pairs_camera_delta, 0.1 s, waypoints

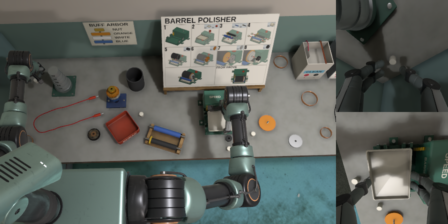R 232 30 1266, 0 36 93, -3 -93 36, 81, tips 0 -53 145, 12 46 147, -12 46 146. L -596 -156 1360, -22 15 96, -69 68 -26, 31, tips 0 25 146, 12 -24 147, -12 -24 147. Base. Camera 1256, -1 -37 -93

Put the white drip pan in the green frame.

R: position x=+1 y=+6 z=+15 rotation rx=+0.0 ry=-0.6 rz=-0.4 grip=-14 thumb thumb_x=+0 thumb_y=+19 thumb_z=-1 index index_x=+0 index_y=-15 index_z=-1 middle middle_x=+0 middle_y=-15 middle_z=-1 | L: position x=+0 y=+0 z=+1 rotation rx=+0.2 ry=+0.1 rz=+0.1 grip=+1 thumb thumb_x=+0 thumb_y=+0 thumb_z=+0 index index_x=+0 index_y=+0 index_z=+0 middle middle_x=+0 middle_y=+0 middle_z=+0 | base forward=+0 left=+0 turn_left=+0.0
